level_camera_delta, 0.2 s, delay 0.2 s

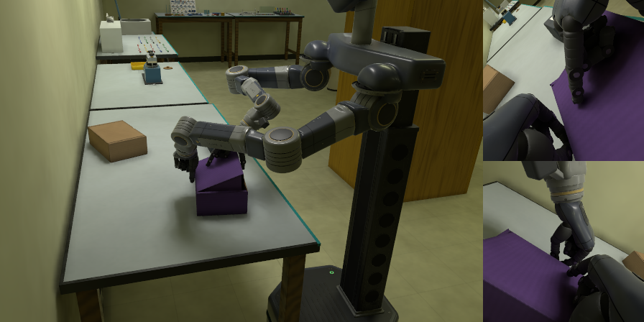R -40 577 1240, -12 98 -17, -98 -14 -14, 69, tips 15 -9 123, 15 106 123, 7 44 74, -10 40 66, -22 39 59. L -149 612 1203, 0 100 0, 14 0 -99, 0, tips 16 -41 121, 17 -52 122, 7 -44 71, -10 -40 62, -21 -39 57. Base. Camera 677, 1 41 91, 100 -2 0

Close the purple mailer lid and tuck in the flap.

R505520500500500499501t500498501i500499501m500500500r500500500l501500500 L500500500500500500506t499510503i498490503m499501503r500499502l500500502 B500500500
